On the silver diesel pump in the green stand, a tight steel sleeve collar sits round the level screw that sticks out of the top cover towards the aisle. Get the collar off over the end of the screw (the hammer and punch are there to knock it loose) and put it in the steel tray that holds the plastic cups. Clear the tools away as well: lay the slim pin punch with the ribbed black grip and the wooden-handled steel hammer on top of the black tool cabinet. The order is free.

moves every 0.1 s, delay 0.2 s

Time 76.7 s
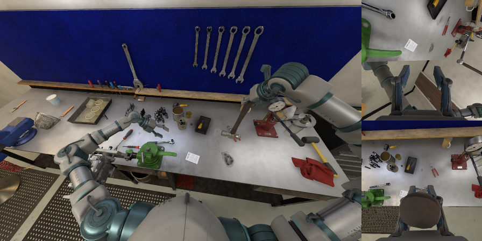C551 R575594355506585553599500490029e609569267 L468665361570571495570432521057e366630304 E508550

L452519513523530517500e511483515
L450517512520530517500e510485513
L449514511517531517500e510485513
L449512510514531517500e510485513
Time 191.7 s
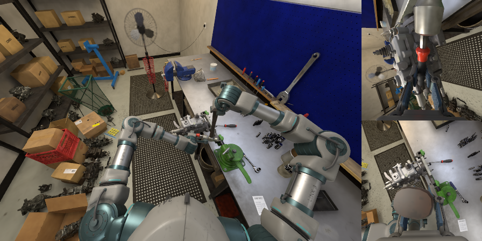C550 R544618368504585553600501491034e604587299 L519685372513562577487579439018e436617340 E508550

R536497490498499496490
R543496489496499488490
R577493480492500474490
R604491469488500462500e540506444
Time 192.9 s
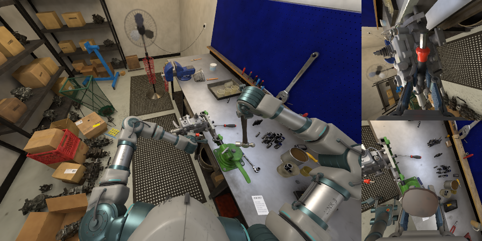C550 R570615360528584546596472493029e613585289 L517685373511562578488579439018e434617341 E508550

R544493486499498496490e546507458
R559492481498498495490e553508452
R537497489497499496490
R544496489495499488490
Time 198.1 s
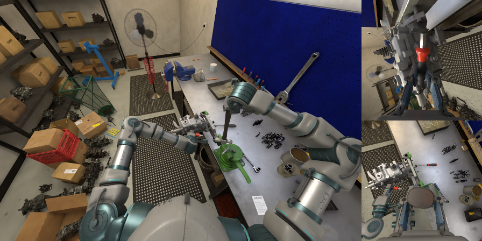C550 R552610365510582557599494491030e609584293 L518685372512562578488579439018e435617340 E508550

R563491480498498494490e554511451
R543498488498499496490e536509465 L506501501
R550496488496500488490e531504463
R580494479492500474490e537505451
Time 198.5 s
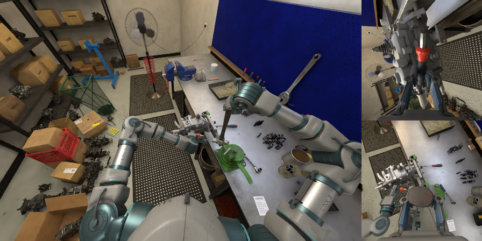C550 R562608362511582557599492492031e614586291 L520685372512562578488579439018e439618340 E509550

R603491469488500462500e540508443
R603489467487500459500e537512443
R565492478491501473500e528513456
R510497496497501493500e514509478
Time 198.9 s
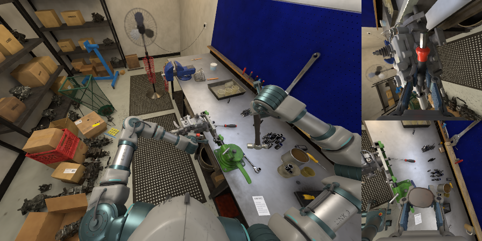C550 R597606352544576548588452496030e621586279 L519685372512562578488579439018e437617340 E508550

R429503525505501518500e492498514
R362508547511500534500e471493543
R327509556515500546500e461500553
R342507549514500546500e470513541
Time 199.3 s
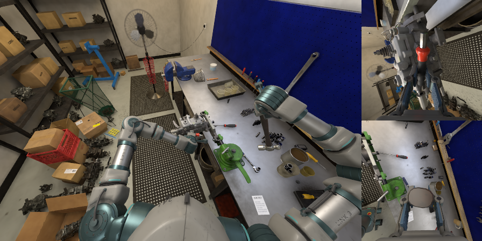C550 R588606355541578548590457494030e619586280 L517685373511562578488579440018e433617341 E508550

R444499516506499520500e508511498
R544492485499498494490e546506457
R563491480498498494490
R536498490498499498490
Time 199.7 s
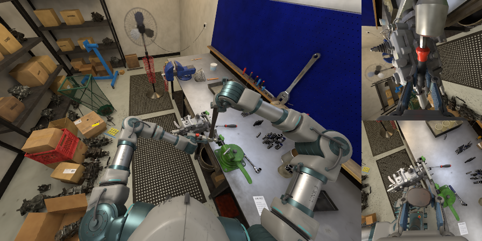C550 R550608366508581558600497491031e606585298 L520685371512562577489578439018e439617339 E508550

R508500501499500501490
R498499505500500501490
hold
R492497501
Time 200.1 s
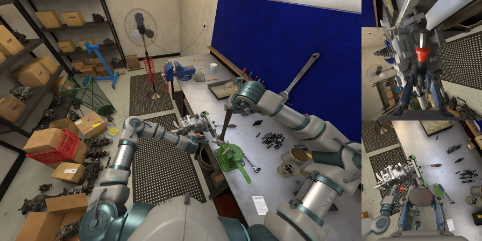C550 R562608363510582557599494492031e612587291 L519685372511562578487579439018e436617340 E508550

hold
hold
hold
hold
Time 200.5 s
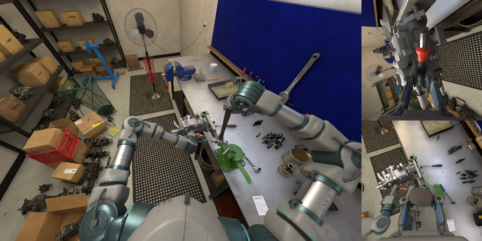C550 R561607362510582557599494492031e613586292 L519685373512562578488579439018e437617340 E508550

hold
hold
hold
R498499501
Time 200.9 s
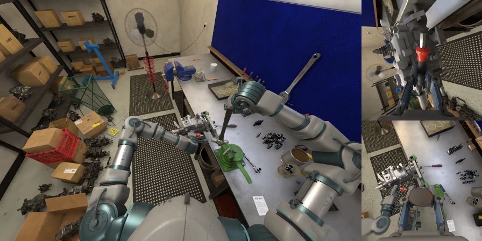C550 R562607362510582557599494492031e613587291 L519685372511562578488579439018e437617340 E508550

R498499501
hold
hold
hold
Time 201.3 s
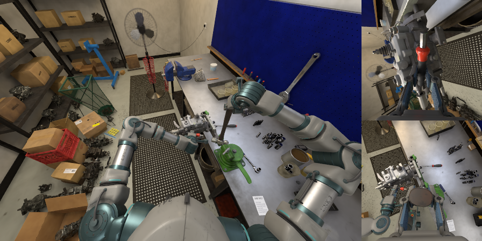C550 R561607362510582557599494492031e613587291 L519685372512562578488579439018e437617340 E508550

R501494501 L502500499
R504489500 L507499495
R508482498 L511497489
R511478497 L513494484
R511477495501500500500 L511487475
